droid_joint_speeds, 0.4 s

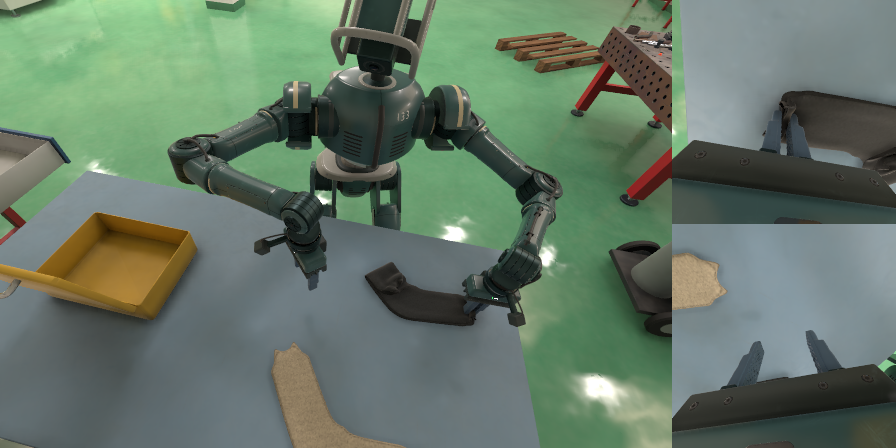R joints 96 45 -89 102 -84 94 -59, 460 -196 112, 0 1 -100, -90 -44 0, 60. L joints 72 42 -71 86 80 -93 30, 520 223 15, -1 -8 -100, -19 -98 8, 9. Torso joints 294. Base. Camera 843 -186 735, -65 9 -76, 7 100 6

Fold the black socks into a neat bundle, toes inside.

[0.00, 0.00, 0.00, 0.00, 0.00, 0.00, 0.00, 0.46, 0.01, -0.02, 0.00, 0.01, 0.01, -0.02, 0.02, 0.95, 0.000, 0.000, 0.000, 0.000]
